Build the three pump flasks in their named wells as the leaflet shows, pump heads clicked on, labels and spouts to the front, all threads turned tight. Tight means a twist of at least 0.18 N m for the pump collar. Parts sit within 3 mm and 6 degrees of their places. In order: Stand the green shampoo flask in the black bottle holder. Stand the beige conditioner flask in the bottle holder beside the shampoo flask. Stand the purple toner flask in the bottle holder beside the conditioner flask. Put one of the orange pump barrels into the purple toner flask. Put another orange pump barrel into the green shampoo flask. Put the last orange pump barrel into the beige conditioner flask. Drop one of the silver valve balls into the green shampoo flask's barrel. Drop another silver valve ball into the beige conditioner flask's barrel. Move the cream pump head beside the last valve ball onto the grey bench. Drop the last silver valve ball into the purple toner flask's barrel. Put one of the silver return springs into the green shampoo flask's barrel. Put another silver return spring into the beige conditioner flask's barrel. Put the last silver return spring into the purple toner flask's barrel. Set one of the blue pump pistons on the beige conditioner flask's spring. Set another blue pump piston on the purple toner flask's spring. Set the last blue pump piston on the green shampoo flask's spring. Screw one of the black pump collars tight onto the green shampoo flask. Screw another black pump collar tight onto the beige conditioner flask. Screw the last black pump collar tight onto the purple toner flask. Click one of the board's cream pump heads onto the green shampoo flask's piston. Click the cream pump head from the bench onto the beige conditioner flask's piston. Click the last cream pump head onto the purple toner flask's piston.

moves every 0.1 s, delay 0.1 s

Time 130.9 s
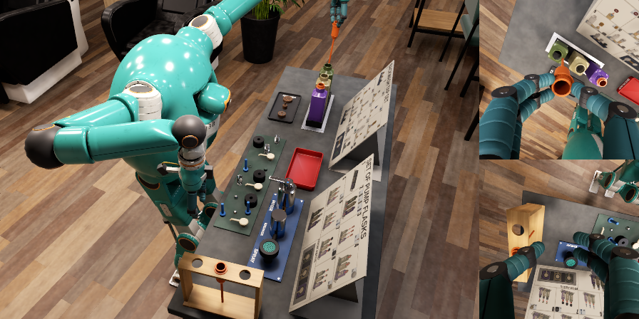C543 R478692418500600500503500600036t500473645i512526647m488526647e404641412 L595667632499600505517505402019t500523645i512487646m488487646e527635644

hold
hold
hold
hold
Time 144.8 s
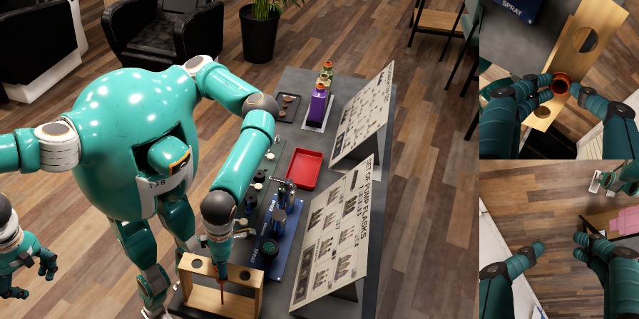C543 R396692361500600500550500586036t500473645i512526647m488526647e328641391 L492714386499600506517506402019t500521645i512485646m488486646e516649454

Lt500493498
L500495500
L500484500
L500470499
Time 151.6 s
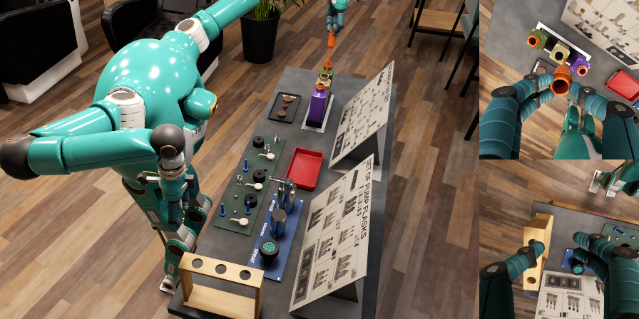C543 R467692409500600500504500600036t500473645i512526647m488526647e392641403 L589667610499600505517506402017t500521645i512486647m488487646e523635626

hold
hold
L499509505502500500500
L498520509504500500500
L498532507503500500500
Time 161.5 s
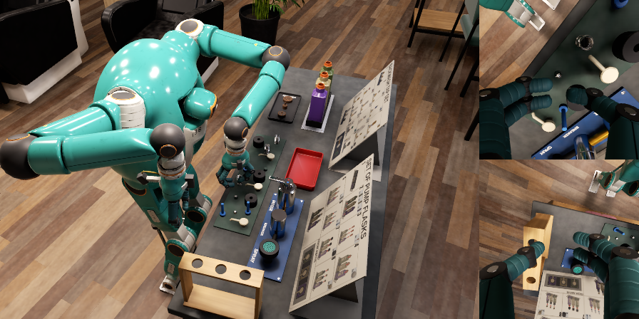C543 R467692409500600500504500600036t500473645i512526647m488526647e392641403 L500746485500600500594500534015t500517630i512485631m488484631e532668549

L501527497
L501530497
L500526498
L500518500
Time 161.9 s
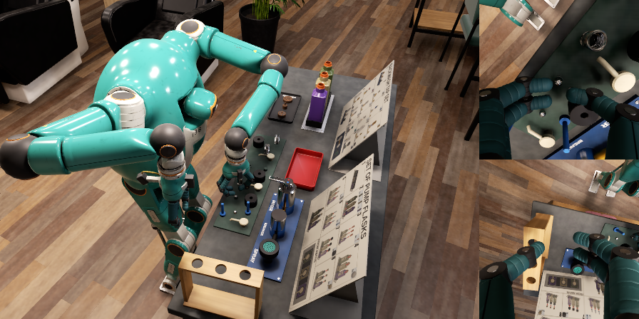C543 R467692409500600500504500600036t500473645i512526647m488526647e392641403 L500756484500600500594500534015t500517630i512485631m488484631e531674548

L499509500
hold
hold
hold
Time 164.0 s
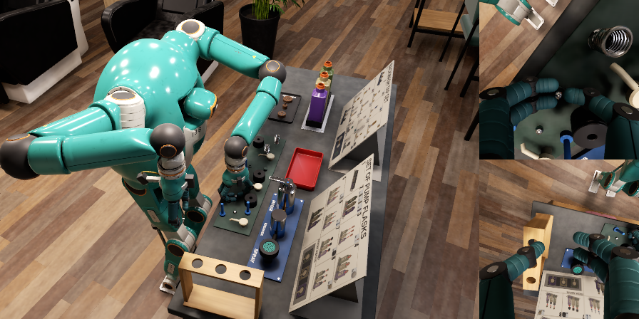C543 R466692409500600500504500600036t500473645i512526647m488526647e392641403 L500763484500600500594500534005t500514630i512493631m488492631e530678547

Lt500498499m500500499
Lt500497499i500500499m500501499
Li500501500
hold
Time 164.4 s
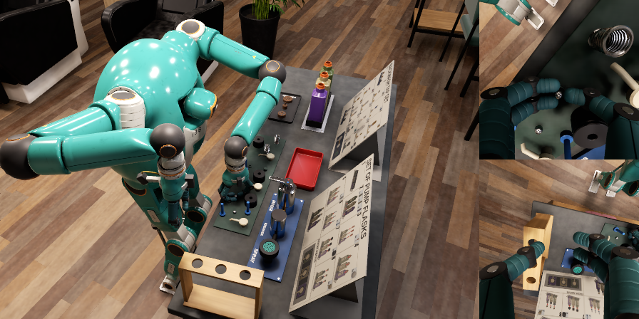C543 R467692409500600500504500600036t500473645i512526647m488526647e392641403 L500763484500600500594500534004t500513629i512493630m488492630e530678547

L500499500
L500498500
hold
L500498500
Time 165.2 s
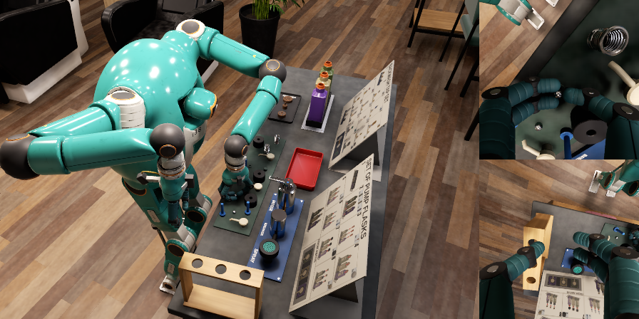C543 R466692409500600500504500600036t500473645i512526647m488526647e392641403 L500762484500600500594500534003t500513629i512493630m488493630e530678547

hold
hold
L501490501
L503479504
L509472511
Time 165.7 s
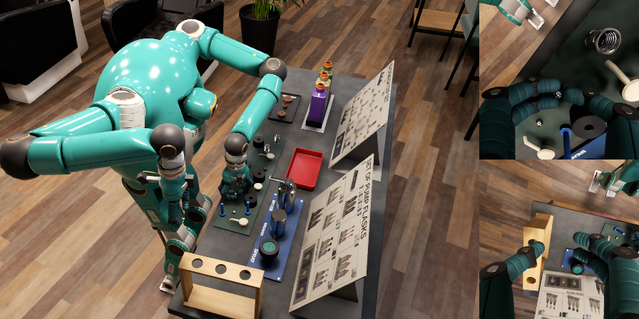C543 R466692409500600500504500600036t500473645i512526647m488526647e392641403 L501757484500600500594500534003t500513629i512493630m488493630e531675548

L515470520
L522472529
L526476535
L528479538501500501500
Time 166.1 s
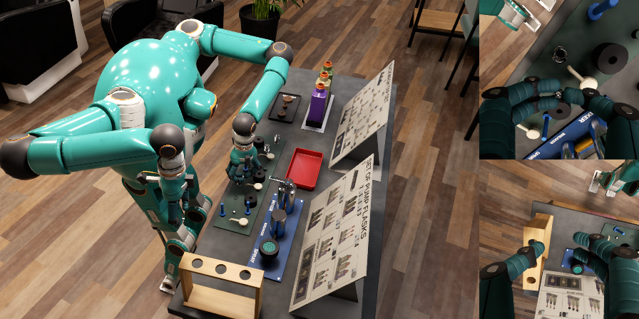C543 R466692409500600500504500600036t500473645i512526647m488526647e392641403 L508746494500600499594500534003t500513629i512493630m488493630e536668558

L529482539
L530483539
L530484540
L530484540e500484547
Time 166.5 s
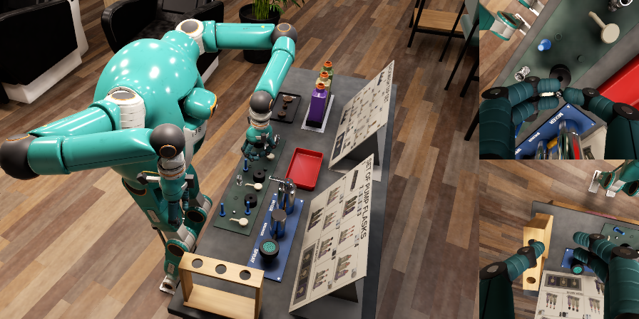C543 R467692409500600500504500600036t500473645i512526647m488526647e392641403 L522737514500600500594500534003t500513629i512493630m488493630e541659584

L530484539e496484546
L530484539e493487545
L530485539e491489544
L529485539e489490541
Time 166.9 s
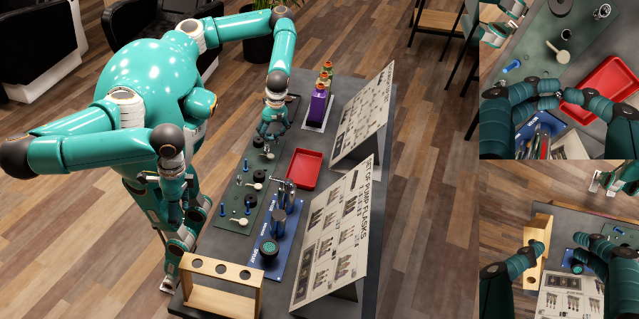C543 R466692409500600500504500600036t500473645i512526647m488526647e392641403 L536730532500600500594501534003t500513629i512493630m488493630e538653605

L530484540e487490539
L530484540e485490537
L530484539
L530483539
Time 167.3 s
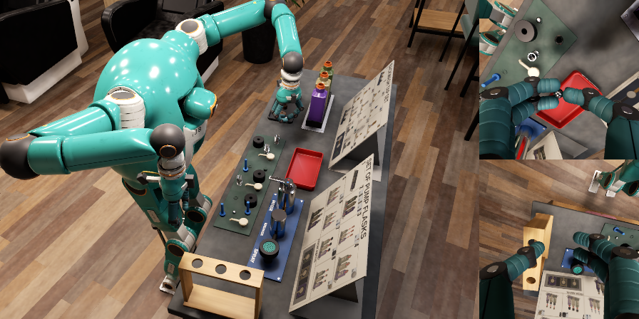C543 R466692409500600500504500600036t500473645i512526647m488526647e392641403 L547723548499600500594501534003t500513629i512493630m488493630e533650617

L530485540
L530485540
L530485541
L529487541
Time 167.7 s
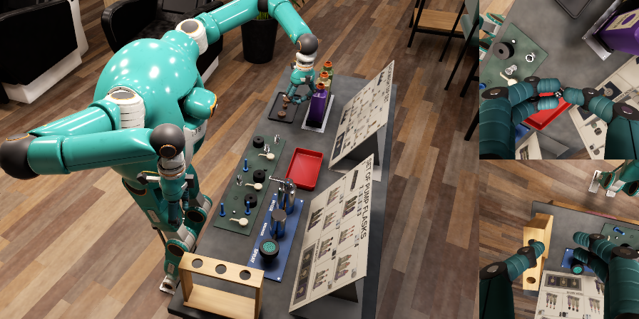C543 R467692409500600500504500600036t500473645i512526647m488526647e392641403 L562715568499600500594501534003t500513629i512493630m488493630e524648631

L528488542
L528490543
L527492544e490497511
L526494545500500499500e491498510
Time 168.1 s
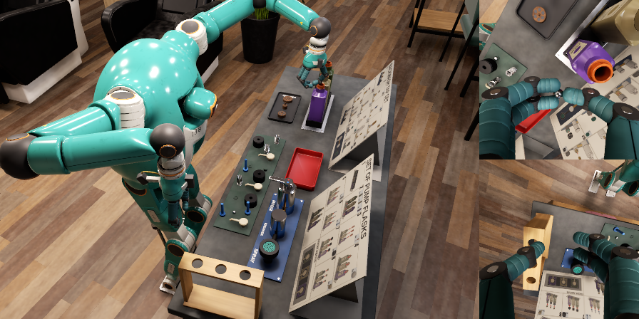C543 R466692409500600500504500600036t500473645i512526647m488526647e392641403 L574711587499600500594501534003t500513629i512493630m488493630e519647637

L525494546e493500508
L524497546e496502505
L524498546e498502503
L523501547
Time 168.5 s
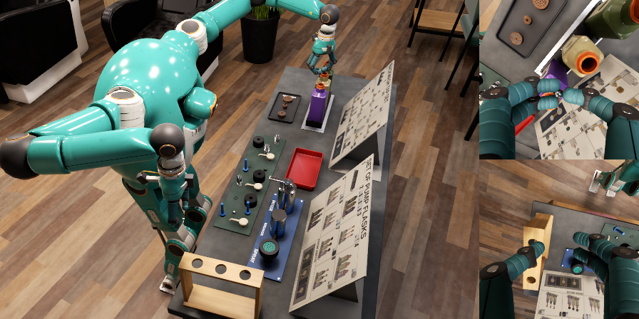C543 R466692409500600500504500600036t500473645i512526647m488526647e392641403 L584709608499600499594501534003t500513629i512493630m488493630e517647640

L523500546
L521499544
L519501540
L515501531
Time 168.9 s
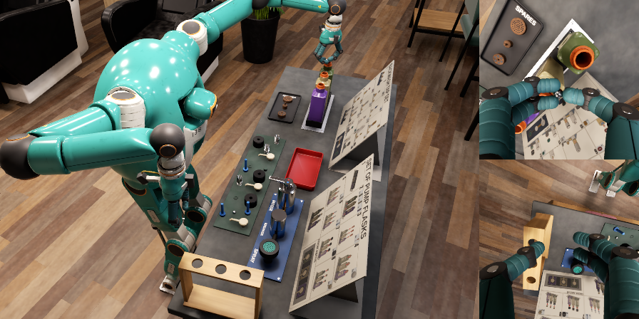C543 R466692409500600500504500600036t500473645i512526647m488526647e392641403 L594709627499600499594501534003t500513629i512493630m488493630e520650638

L510501520
L505500510
hold
hold
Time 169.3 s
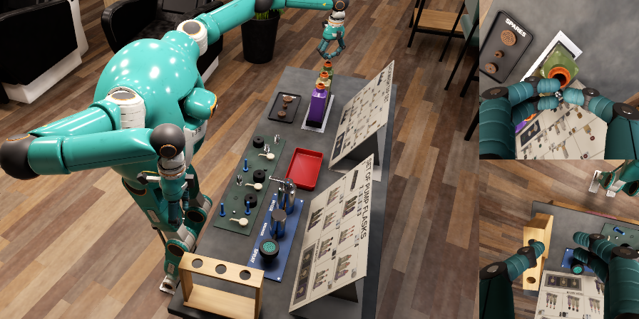C543 R467692409500600500504500600036t500473645i512526647m488526647e392641403 L596710633499600499594501534003t500513629i512493630m488493630e522652636

hold
L501507501501500500500
L501513502
L500514501
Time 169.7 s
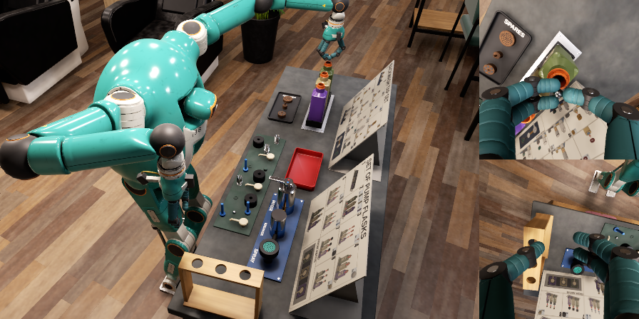C543 R466692409500600500504500600036t500473645i512526647m488526647e392641403 L596713633499600500594500534003t500513629i512493630m488493630e522653636

L500511500500500499500
L500506500
hold
hold
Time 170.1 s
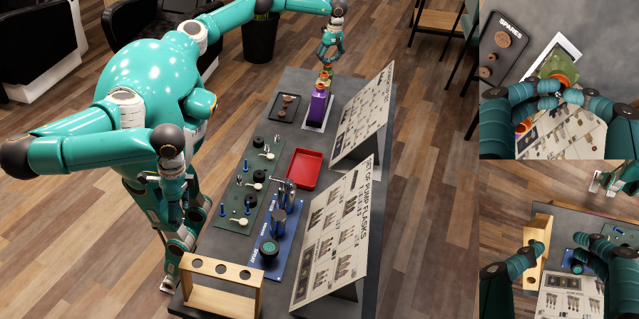C543 R466692409500600500504500600036t500473645i512526647m488526647e392641403 L596716633500600500594500534003t500513629i512493630m488493630e522654637

hold
Lt500500499i500499500m500499500
Lt500502500i500494500m500495500
Lt500504500i500492500m500492500
Li500493500
hold
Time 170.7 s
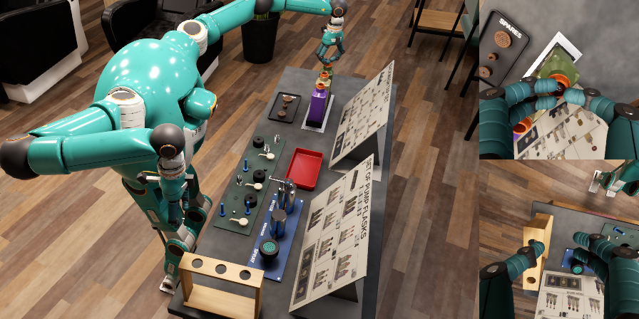C543 R466692409500600500504500600036t500473645i512526647m488526647e392641403 L596716633500600500594500534008t500514629i512489630m488489630e522654637

hold
hold
L500499499
L498493497
L495487493500501500500
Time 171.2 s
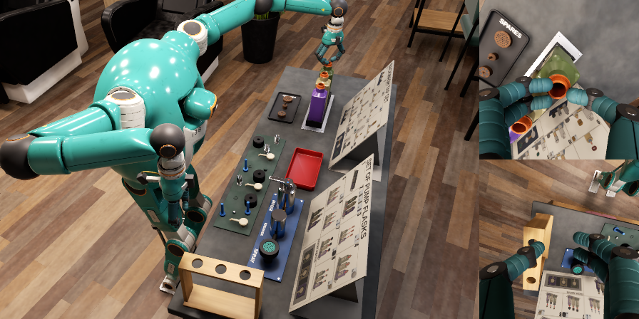C543 R466692409500600500504500600036t500473645i512526647m488526647e392641403 L596715633500600500594500534015t500517629i512485630m488485631e522654637

L488486484500511500500
L480489474500523500500
L475493467500532501500
L472496462500539501500
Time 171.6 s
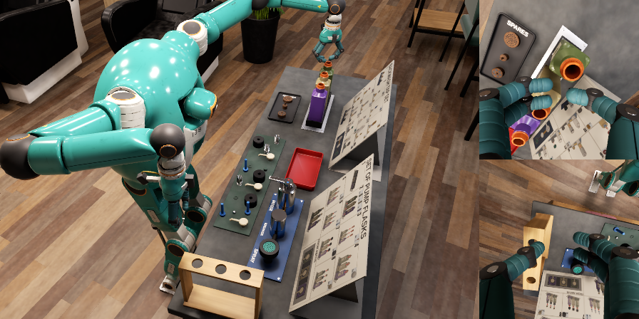C543 R466692409500600500504500600036t500473645i512526647m488526647e392641403 L590710625501600501599499511015t500517629i512485630m488485631e516649642

L471498460499542501500e489492508
L470500461499543501500e492492505
L470503462499543501500
L469506462499542501500
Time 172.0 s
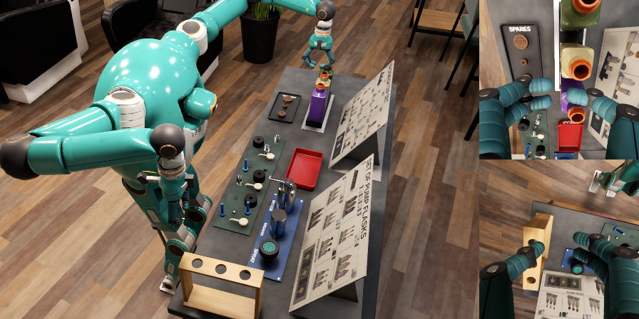C543 R466692409500600500504500600036t500473645i512526647m488526647e392641403 L577709607501600501586500448015t500517629i512485630m488485631e512646645

L468509464500542501500
L468512465500542500500
L467516467499542501500
L467519469499542501500
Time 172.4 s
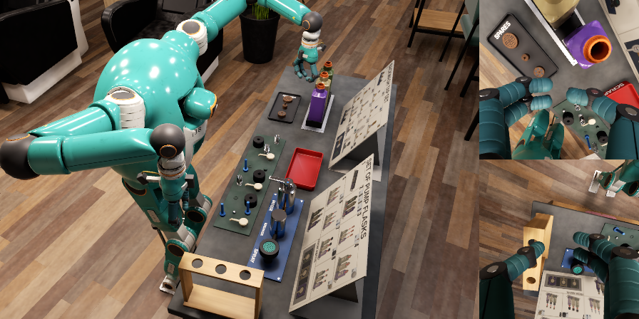C543 R467692409500600500504500600036t500473645i512526647m488526647e392641403 L563714591501600501537500407015t500517629i512485630m488485631e512647645

L467522471499542501500
L467524473499542501500e507505495
L467526475499543501500e509506493
L468528476500543500500e512510491
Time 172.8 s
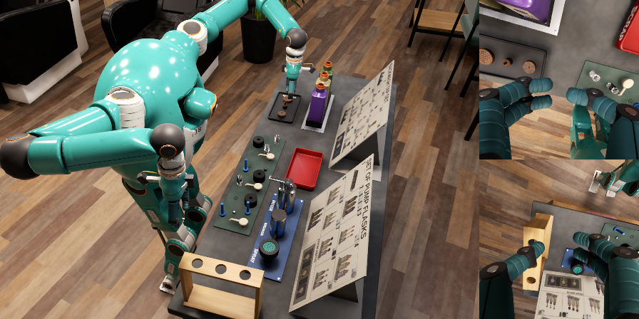C543 R467692409500600500504500600036t500473645i512526647m488526647e392641403 L548724578500600500472500404015t500517629i512485630m488485631e516650643

L468530477500542500500e514513489
L468529478499541501500
L469528479499540501500
L472526481499537500500
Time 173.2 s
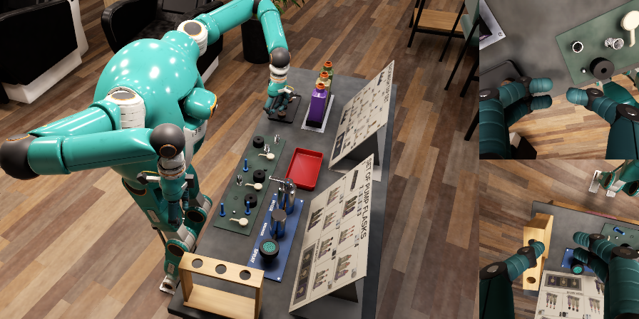C543 R467692409500600500504500600036t500473645i512526647m488526647e392641403 L536735569500600500425500434015t500517629i512485630m488485631e520655639

L479521485500527500500
L487516491500517500500
L494509496500509500500
hold
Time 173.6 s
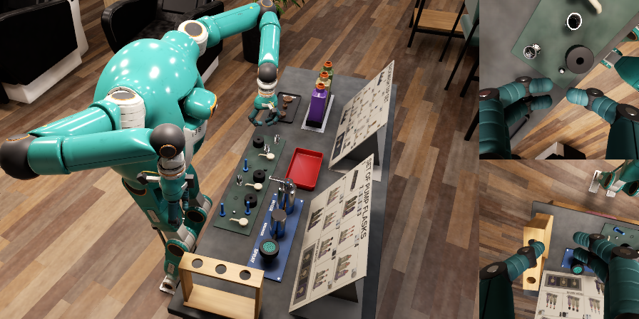C543 R467692409500600500504500600036t500473645i512526647m488526647e392641403 L527745562500600501404500472015t500517629i512485630m488485631e526662633

hold
hold
L501500500500482500500
L501500500500464500500e499499501
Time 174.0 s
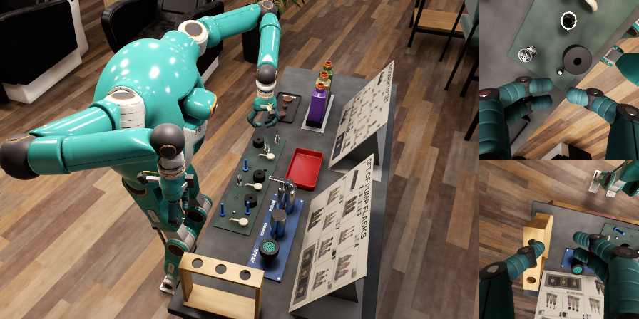C543 R466692409500600500504500600036t500473645i512526647m488526647e392641403 L526746562500600500407500464015t500517629i512485630m488485631e526663632

L500500500500458500500
L500500500500458500500
L500501501500458500500
L501499500500458500500
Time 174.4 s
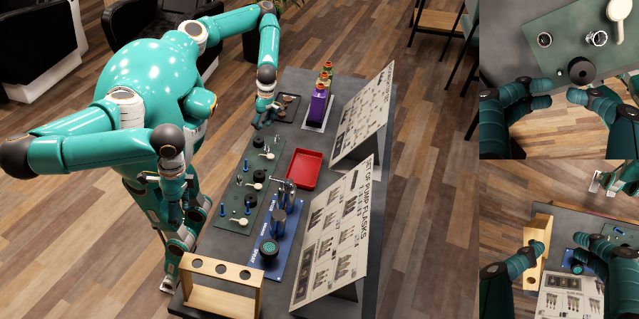C543 R466692409500600500504500600036t500473645i512526647m488526647e392641403 L526746562500600500447500415015t500517629i512485630m488485631e526664633

L501499500500459500500e500500501
L501500500500459500500
L500500500501458500500
L500500500501458500500
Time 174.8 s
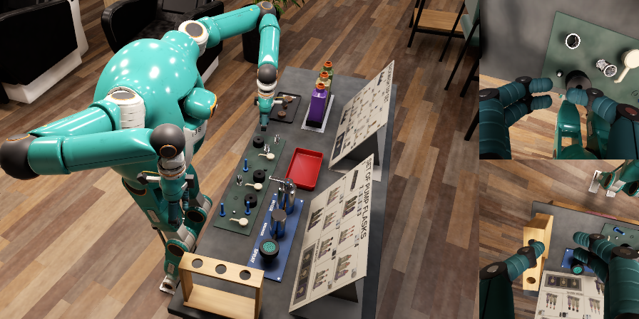C543 R467692409500600500504500600036t500473645i512526647m488526647e392641403 L527746562500600500500500400015t500517629i512485630m488485631e526664633

L501500500500458500500e500500500
L501500500500461500500
L500500500500476500500
hold
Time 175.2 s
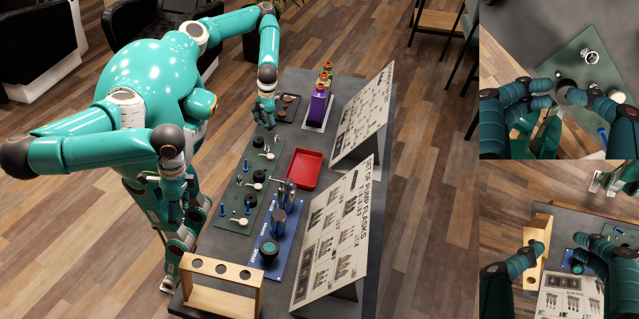C543 R467692409500600500504500600036t500473645i512526647m488526647e392641403 L527746562500600500557500418015t500517629i512485630m488485631e526665634

hold
hold
L499509500
L498519500
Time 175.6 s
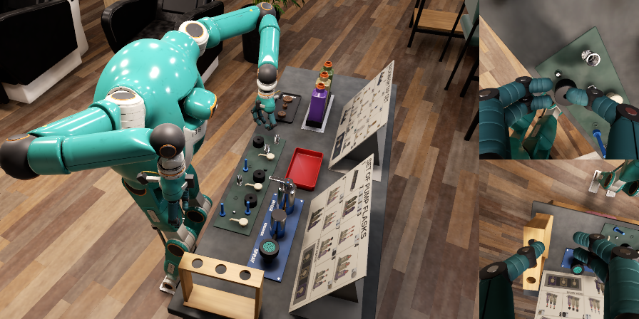C543 R466692409500600500504500600036t500473645i512526647m488526647e392641403 L527746562500600500557500418015t500517629i512485630m488485631e525665634

L497527500
L497530500
L498525500
L499517500
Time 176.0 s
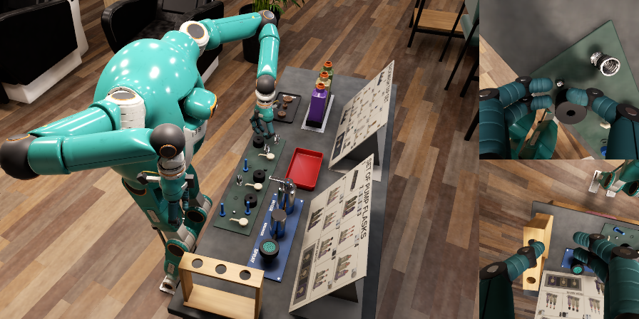C543 R467692409500600500504500600036t500473645i512526647m488526647e392641403 L526759562500600500557500418015t500517629i512485630m488485631e527674632

L500509500
hold
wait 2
L500501500
L500504500
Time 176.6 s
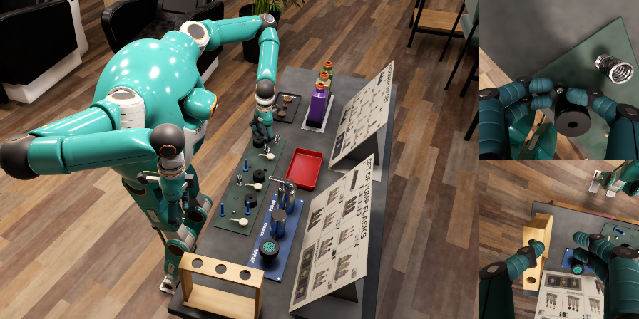C543 R466692409500600500504500600036t500473645i512526647m488526647e392641403 L526761562500600500557500418015t500517629i512485630m488485631e527675632

L500505499
L500504499
L500503500
L500502500
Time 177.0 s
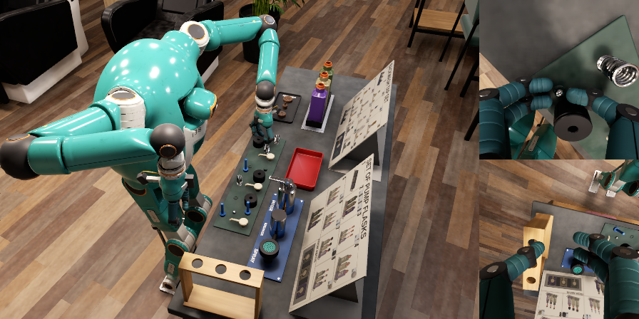C543 R467692409500600500504500600036t500473645i512526647m488526647e392641403 L526763562500600500557500418015t500517629i512485630m488485630e527677631

hold
L500502500t500500501
Li500499501
hold
hold
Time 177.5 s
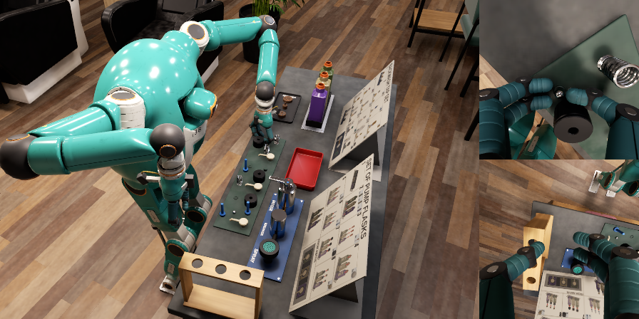C543 R466692409500600500504500600036t500473645i512526647m488526647e392641403 L526763562500600500557500418014t500516629i512485630m488485630e527677631

L500500501t500495501i500504501m500504501
hold
L501500501i500505500m500505500
Lt500502500i500505500m500505500
